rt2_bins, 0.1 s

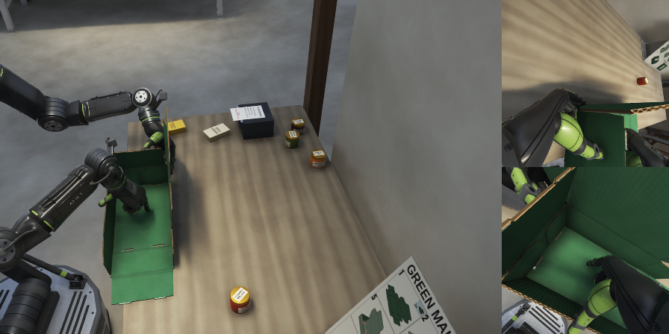R 447 54 37, -43 10 -90, 89 18 -41, 81, tips 11 -20 119, 22 113 121, 5 40 64, -9 37 59, -21 38 54. L 520 194 86, -15 -95 -27, -74 -8 67, 62, tips 15 8 124, 19 -98 126, 6 -40 64, -9 -38 58, -21 -37 55. Base. Camera 824 -827 989, -1 75 -67, 100 2 1

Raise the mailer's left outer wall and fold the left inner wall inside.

0 128 128 128 128 128 128 79 128 128 128 128 128 128 128 128 128 128 128 128 128 128 128 128 128 128 128 128 128 82 127 129 128 128 128 128 128 128 128 128 128 128 128 128 128 128 128 128
